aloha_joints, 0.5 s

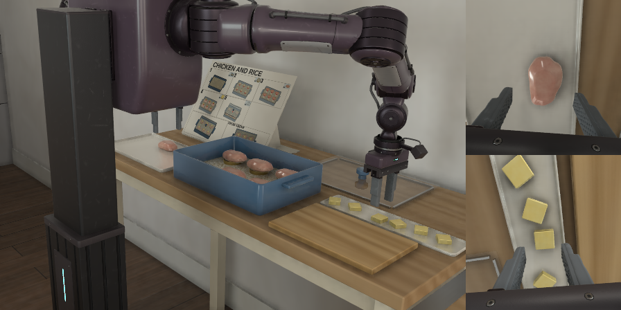R joints 93 63 -118 89 -64 2 31, 471 -393 62, 0 0 -100, -100 8 0, 44. L joints 102 73 -125 102 -66 -1 20, 416 397 80, 0 -1 -100, 99 -14 0, 76. Torso joints 850. Base. Camera -621 -1003 560, 66 68 -31, 73 -69 2
[1.784, 1.272, -2.190, 1.786, -1.147, -0.022, 0.348, 0.69, 1.623, 1.094, -2.061, 1.551, -1.124, 0.031, 0.538, 0.40, 0.850, 0.000, 0.000, 0.000]

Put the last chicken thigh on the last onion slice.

[1.774, 1.270, -2.192, 1.784, -1.134, -0.029, 0.348, 0.69, 1.623, 1.095, -2.061, 1.551, -1.124, 0.031, 0.538, 0.40, 0.850, 0.000, 0.000, 0.000]
